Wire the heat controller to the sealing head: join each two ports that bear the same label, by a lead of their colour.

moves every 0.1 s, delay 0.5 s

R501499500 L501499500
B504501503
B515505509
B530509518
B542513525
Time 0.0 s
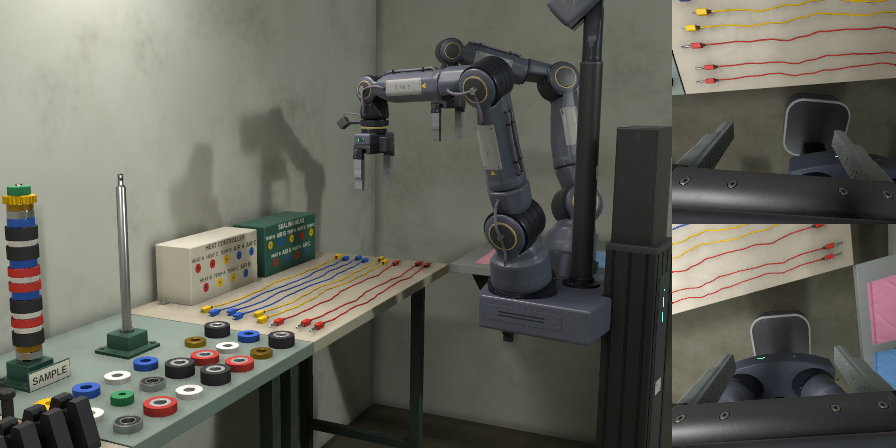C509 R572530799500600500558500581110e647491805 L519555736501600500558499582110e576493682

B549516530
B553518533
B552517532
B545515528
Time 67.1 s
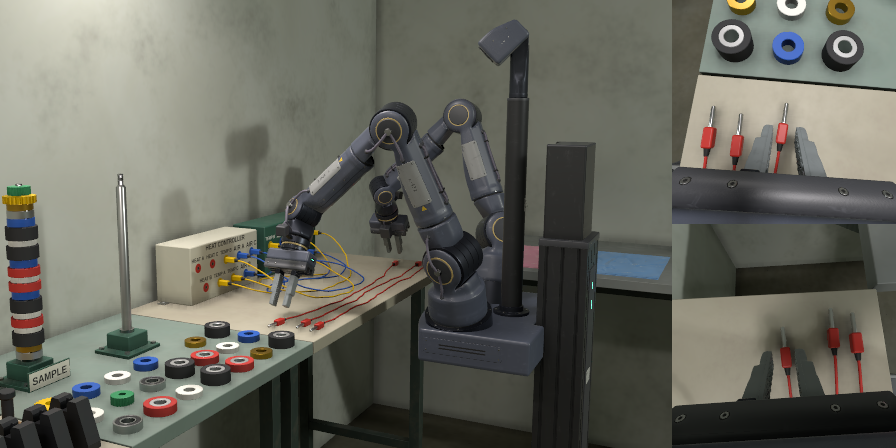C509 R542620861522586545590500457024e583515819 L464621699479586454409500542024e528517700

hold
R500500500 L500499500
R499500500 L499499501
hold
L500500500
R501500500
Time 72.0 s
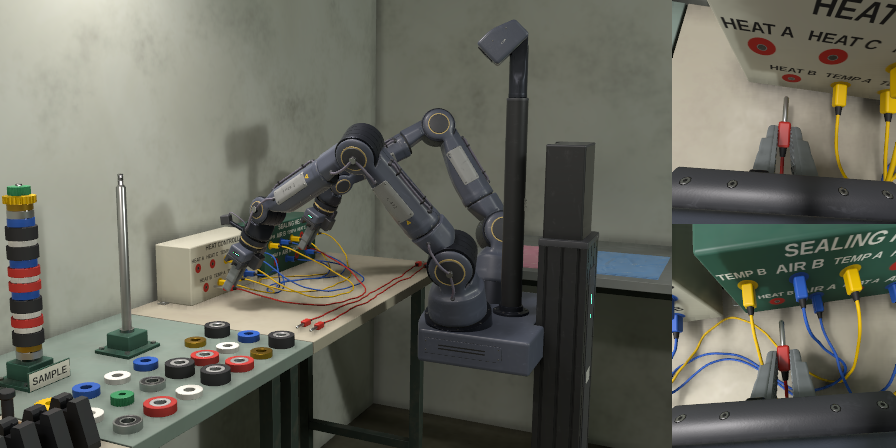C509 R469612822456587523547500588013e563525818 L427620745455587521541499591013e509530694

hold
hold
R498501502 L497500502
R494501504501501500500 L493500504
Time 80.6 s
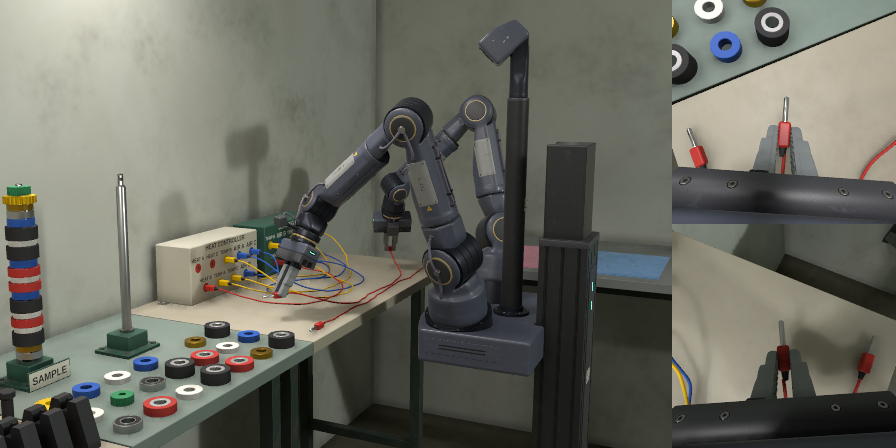C509 R531615855492586550599499517013e593513820 L458614713457587476453501588013e535515694

R452493493500472500500 L465489528500529501500
R455502498500476501500 L469492524500525501500
R461513502500481501500 L475496518500519501500
R471520506500487500500 L484500511500513500500
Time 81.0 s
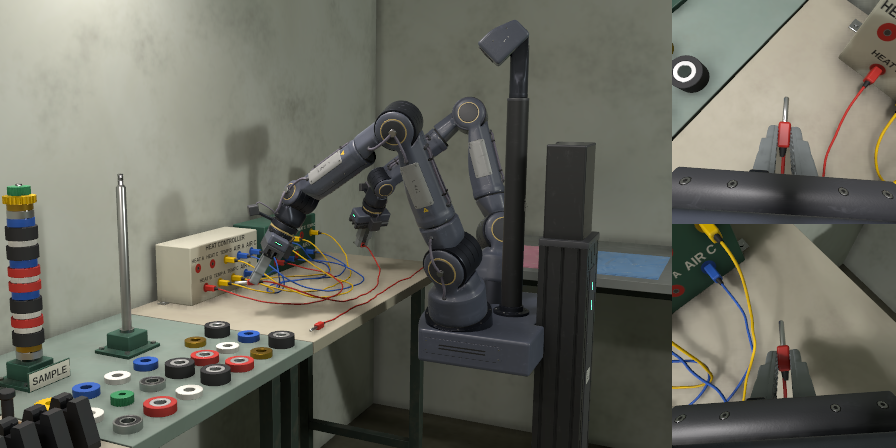C509 R508611851472587541582499557013e588515822 L442610725450587498495500600013e528517694

R479523507500492500500 L490502507500508500500
R487520506500496501500 L495502504500504501500
R492515505500498500500 L497502502500502501500
R496508503500499500500 L499501501500501500500
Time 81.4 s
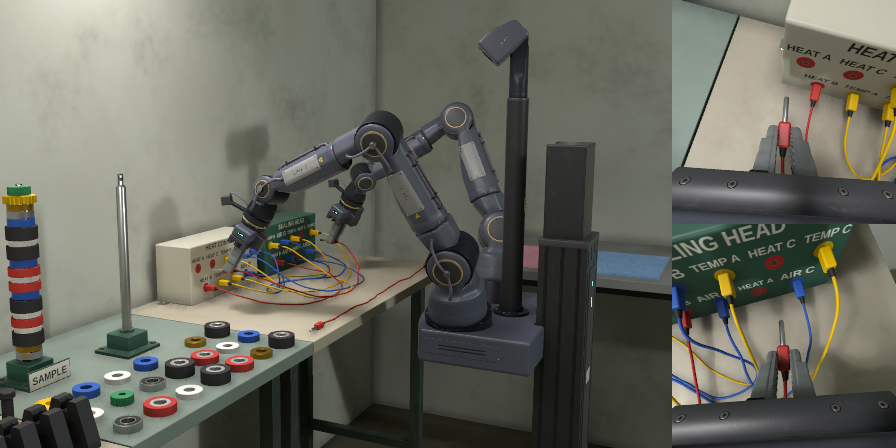C509 R487611849458587528555500584013e578521828 L427606736453587517533500594013e517524693

hold
hold
hold
hold
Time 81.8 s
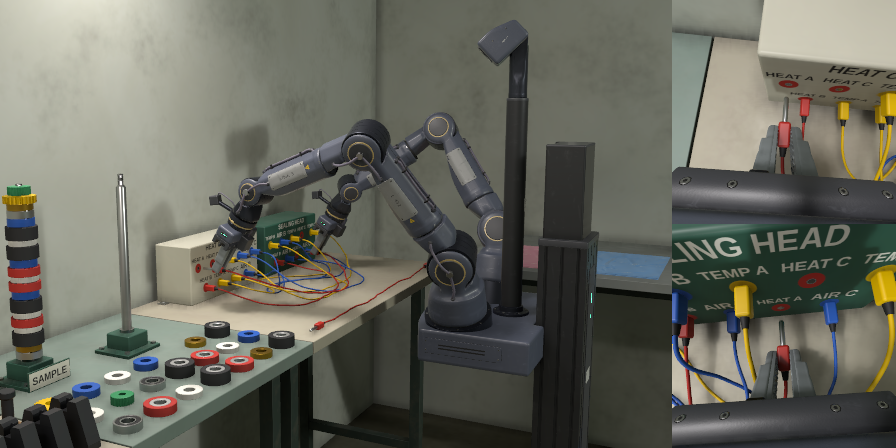C509 R478620852455587523545500589013e570527832 L422607739455586522543500590013e513527692

R498499503 L497498502
R494499505 L493498504499500501500
R492500505 L492499505
R492499505 L491499505
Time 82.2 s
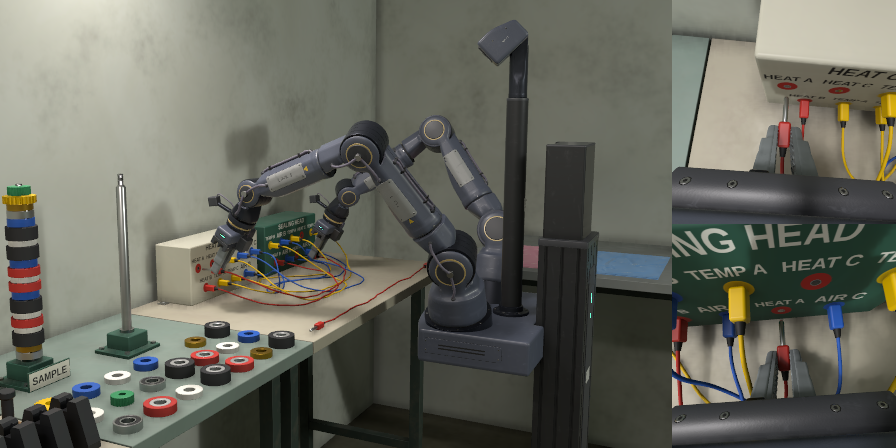C509 R478621852455587522544500590013e569527832 L422608739455587522544499590013e513527692

R492499505 L491499504
R491499505 L492499504
R491499505 L492499504
R491499506 L490499505
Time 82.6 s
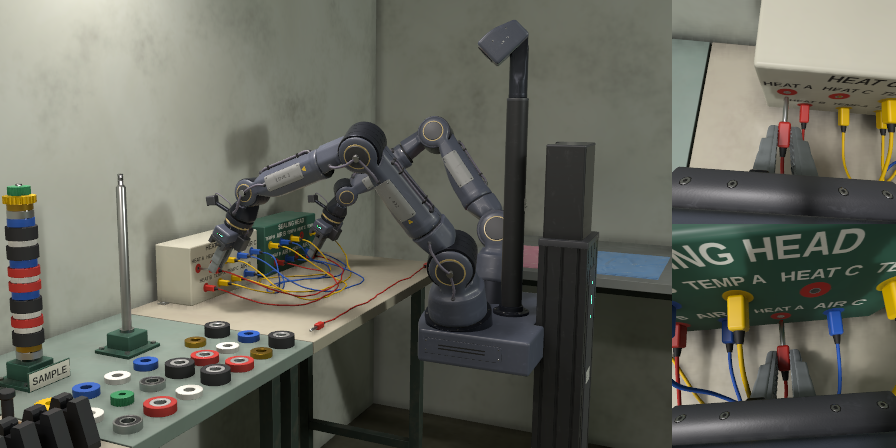C509 R475621854455587522545500590013e568529833 L419607741455587521544501590013e511528694

R490499506 L489499506
R489499506 L488499506
R487499507 L485499507
R487499507 L485499507
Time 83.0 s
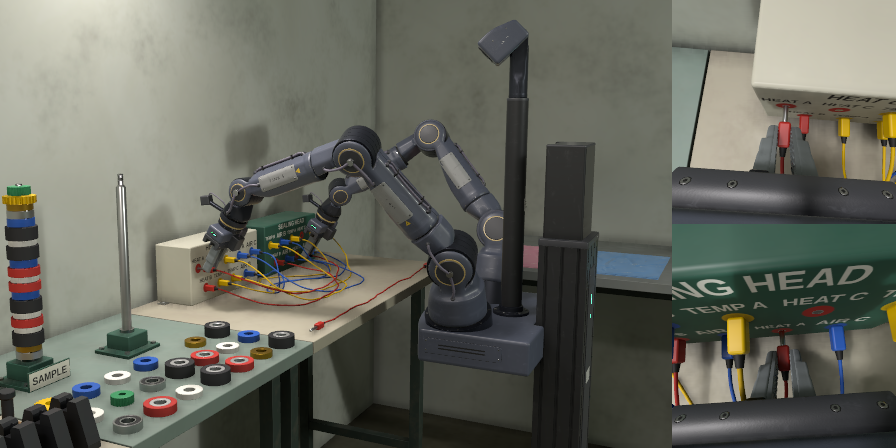C509 R471621856456587522544500590013e565531834 L416607742455587521544500590013e508530696

R490499506 L487499506
L490499505
hold
hold
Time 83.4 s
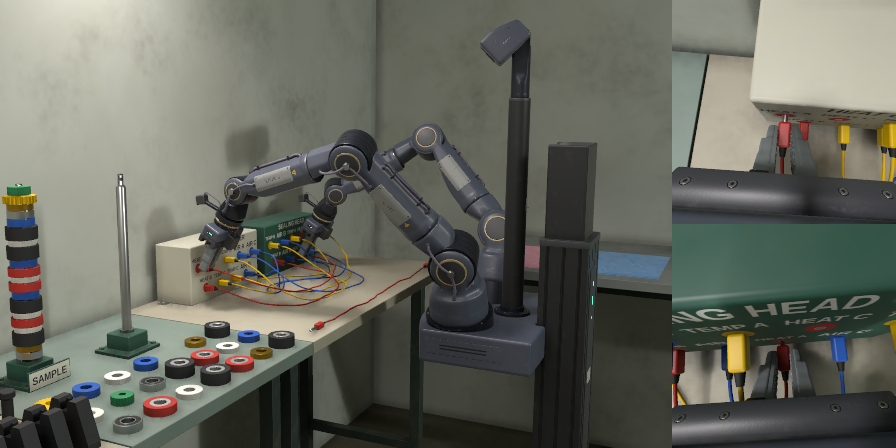C509 R468621857456587522544500590013e562534835 L413607743457588521544500590013e505533698

R497499502 L497499502e501500495
R502499500 L502498499e505496492
R503499499 L503498499
hold
hold
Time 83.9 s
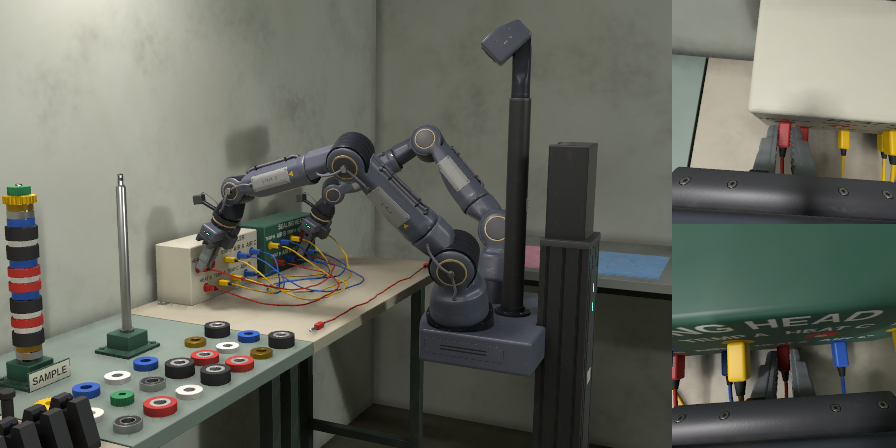C509 R468621857457588522545500589013e562535836 L412607744457588521544500590013e504534699

R502498500
hold
R502498500500500500510 L502498499500500500510
R502498500500500500504 L501498499500500500504
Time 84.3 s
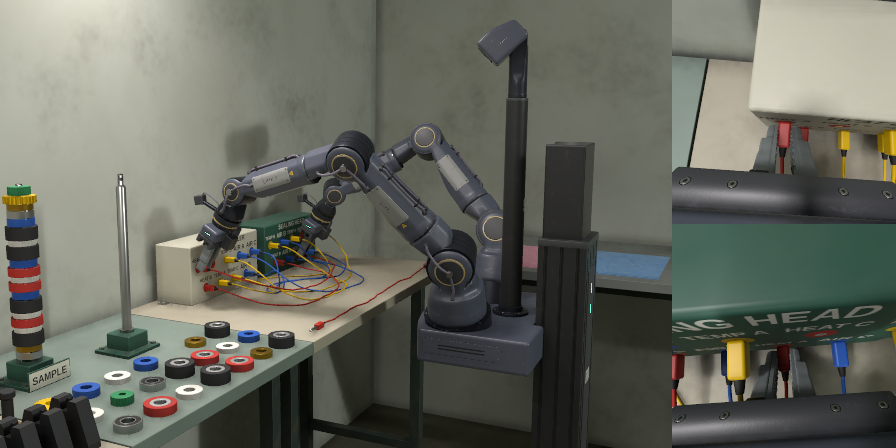C509 R468622857455587522545500590013e563533835 L412608744455587521544501590013e505533697

R501498500 L501498500
hold
hold
hold
R505494498 L505497498
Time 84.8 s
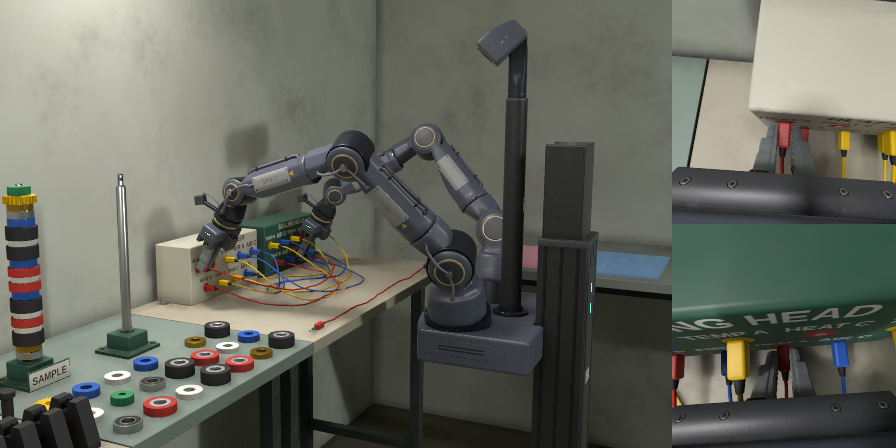C509 R468622857456587522544500590013e563533835 L412608744455587521544501590013e505533697

R511486495 L511492495
R519476491500503500500 L519488490500497500500
R527469488500508500500 L527487486500492500500
R536472489500514500500 L533490481500486500500
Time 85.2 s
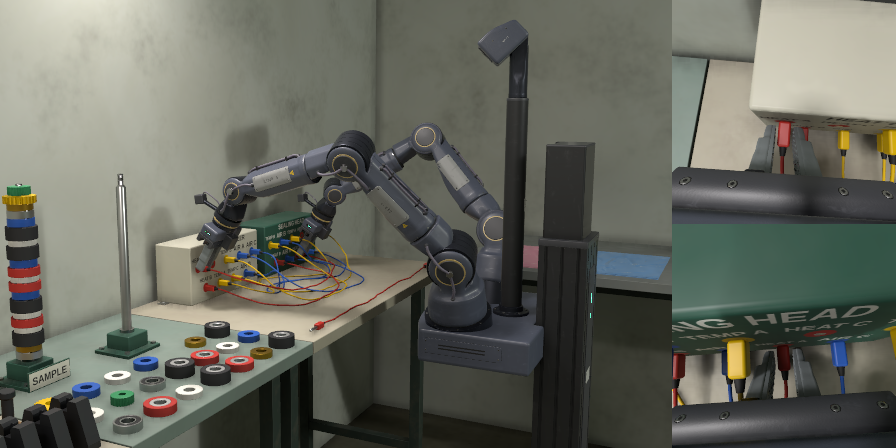C509 R468621857455587522545500590017e563533835 L412607744455587521544501590017e505533697

R545486494500519500500 L537498476500480500500
R551498498500523500500e524482484 L539505473500476500500
R553504500500525500500e522486486 L539508471500474500500
R552506501500525500507 L538509471500474500507
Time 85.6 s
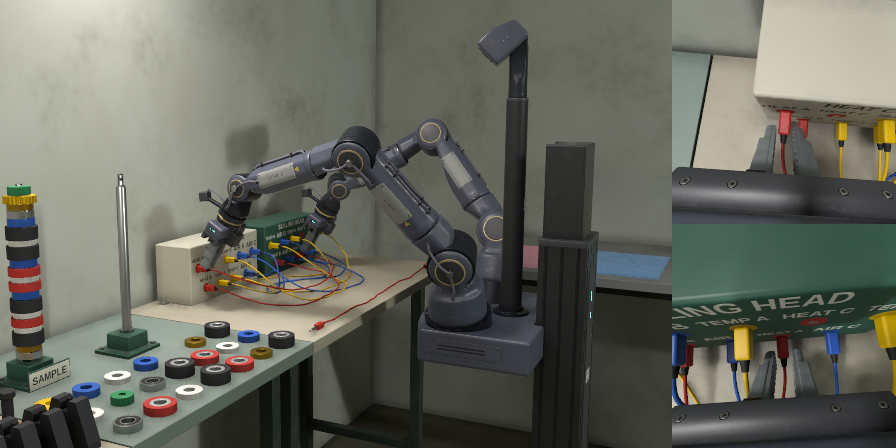C509 R476612854457587525549500587017e571525831 L420603740454587519539501592017e513527694

R551506501500525500500 L538509471500474500500
R552505501500526500500 L539509470500474500500
R552505500500525500500 L538509471500474500500
R552506500500525499500 L538509471500474500500
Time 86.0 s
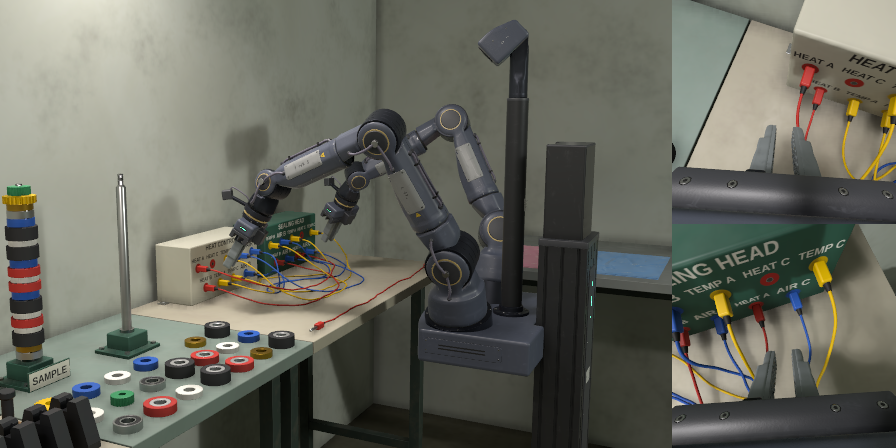C509 R494609852465587536572500570017e583517823 L434604730450586505511501599017e527518694

R553506501500525499500 L539510471500473500500
R552506501500525500500 L539510471501473500500
R552506501500525500500 L538509471501474500500
R550506500500524500500 L537509472500475500500
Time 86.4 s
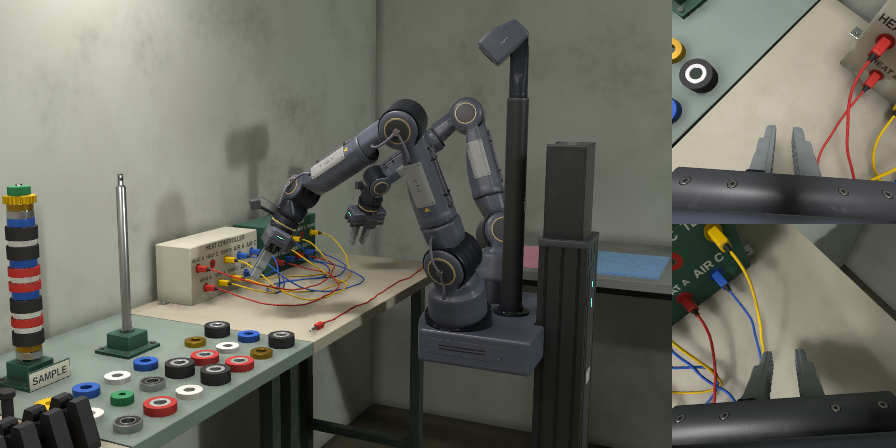C509 R517612853480586546592500538024e592513819 L451608718452586486472500596024e536514692

R548505500500523500500 L536509473500476500500
R542506500500521500500 L531508477500479500500
R536507500499518500500 L527509480500481499500
R527509500499514499500 L520511485500485499500
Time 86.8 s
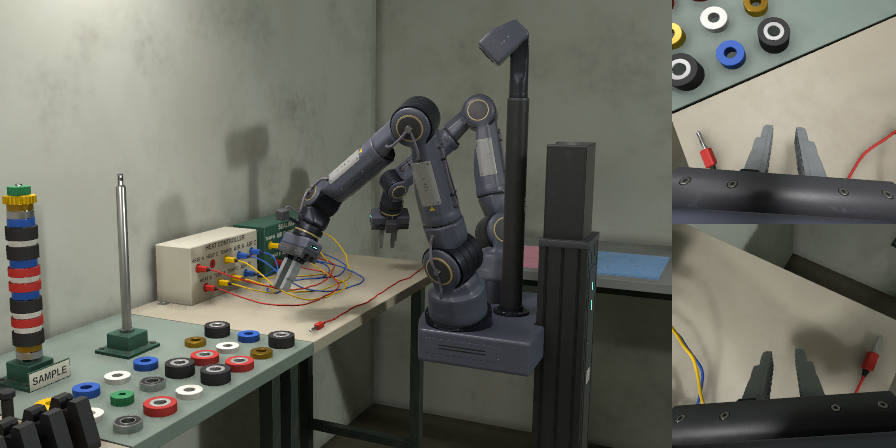C509 R539614854499586550600500502024e600512819 L468613705461586469437500578024e542513688

R517511500500510500500 L513512490500490500500
R509510500500506500500 L508510495500494500500
R503504500 L503504498
hold
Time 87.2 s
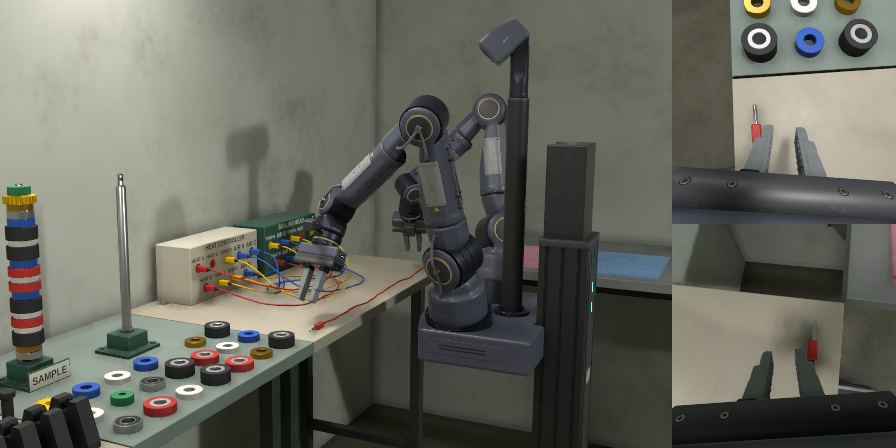C509 R559617854515586548595501469024e606512820 L482617694473586457415499552024e544513685

hold
hold
R501508499501501500500 L500508501500501500500
R500516499 L500516502500502500500
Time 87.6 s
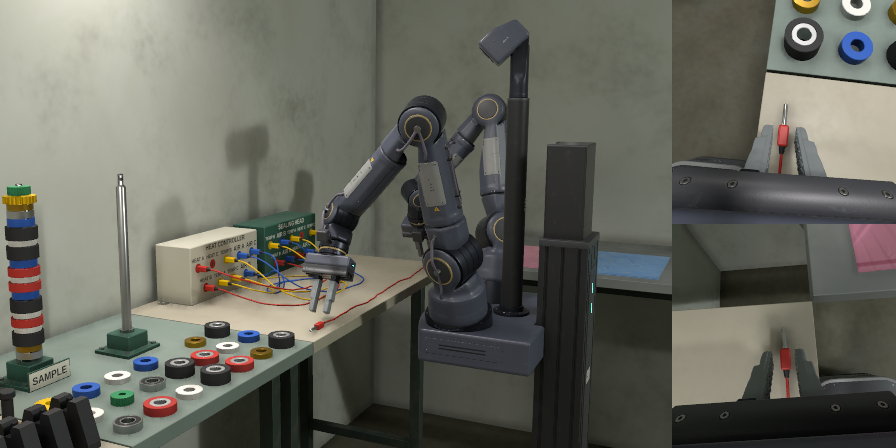C509 R565621854522587545590500457024e604512821 L487621691480586454408500540024e543513687

R500516499 L500517501
R501513499 L501514500500501500500
R502507499 L501508500
hold
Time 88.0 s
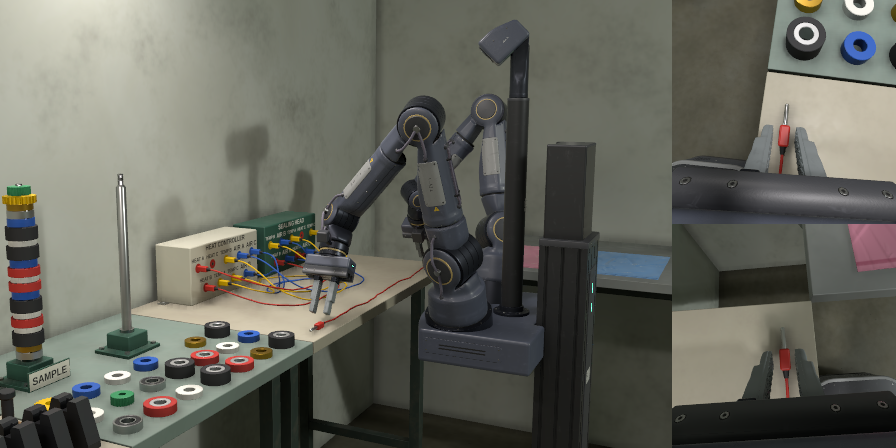C509 R565623854522587545590500456024e602512820 L487623691480586454409500540024e541513688

hold
R500500500500500500476 L501499500500500500476
R500500500
hold
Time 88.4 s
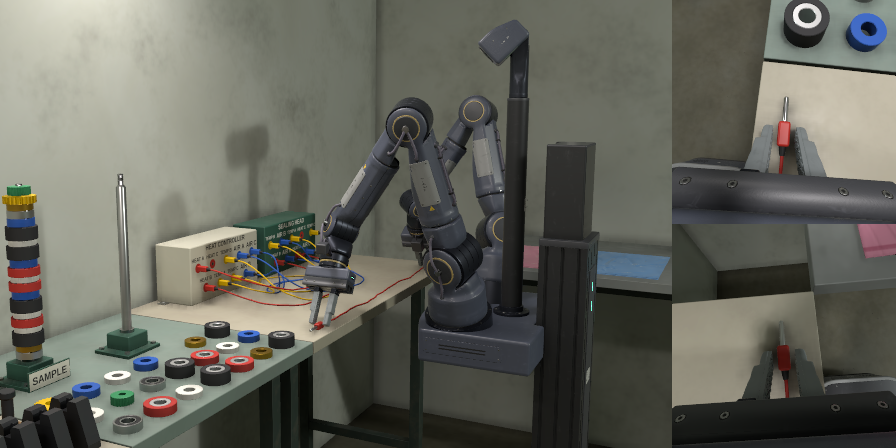C509 R565629854522586545590500456024e595513820 L487629691479586454409500542024e536514692

hold
hold
hold
hold
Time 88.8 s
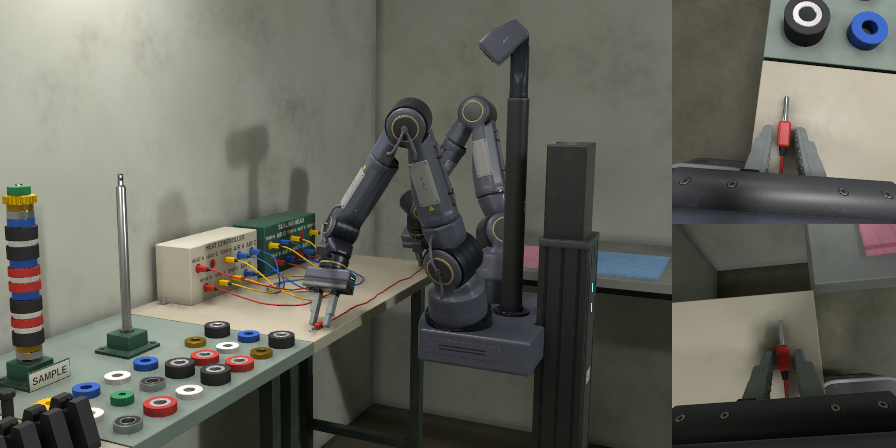C509 R565629854522586545590500456024e595513820 L487629691479586454409500542024e536514692

hold
R498489500500496500500 L499489502500504500500
R492479500500491500500 L495479506500509500500
R479475501500484500500 L487475516500516501500
R466477502500478500500 L477477526500522500500
R457482503500476500500 L471482533500525500500
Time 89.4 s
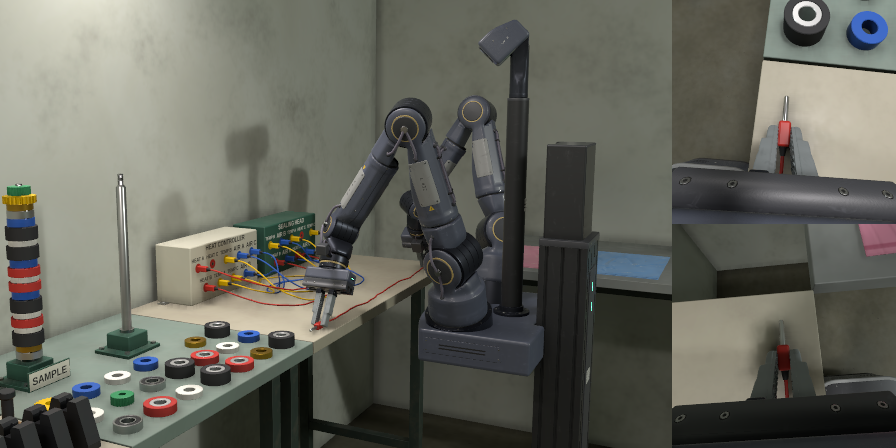C509 R565629854522586545590500456013e595513820 L487629691479586454409500542013e536514692

R452485502500474500500 L468485537500526500500
R452488502500474500500 L468488537500526500500
R451489503500474500500 L467489538500526500500
R451489503500475500500 L467490537500526500500
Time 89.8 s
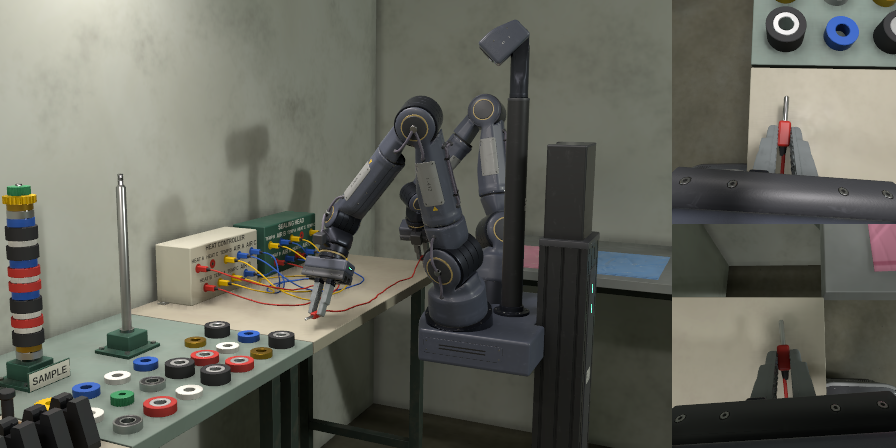C509 R558620854514586548596500472013e603512820 L483621696471586459418500558013e542513687

R451489502500475501500 L468489537500526500500
R451489502500474501500 L468489537501526501500
R452489502500474500500 L468489538501526501500
R452489503500474500500 L467489537500526500500
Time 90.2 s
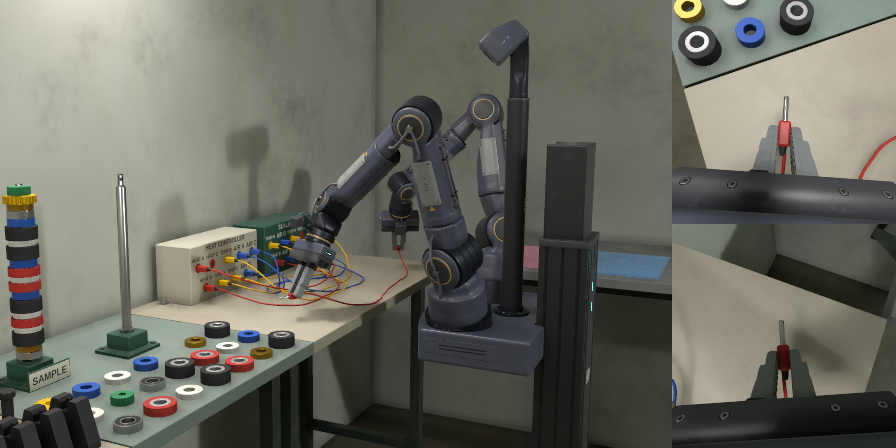C509 R537614855495587550599499511013e598512820 L468615712458587473447501584013e539513691

R452490503500475501500 L468490536500526500500
R454492502500476501500 L470491535500525500500
R457493502501477500500 L472492533500523500500
R464496503501481500500 L476496527500520501500
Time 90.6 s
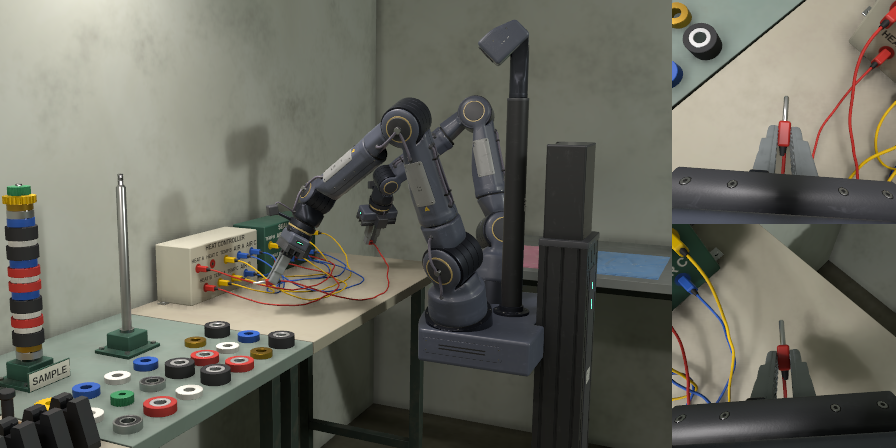C509 R516610856477587544588499547013e592514822 L453610728451587491483500598013e532515695

R470499504500484500500 L478499522500517501500
R480503505500488500500 L483503514500512500500
R487505505500491501500 L488505508500508500500
R493503503 L494503503500504501500
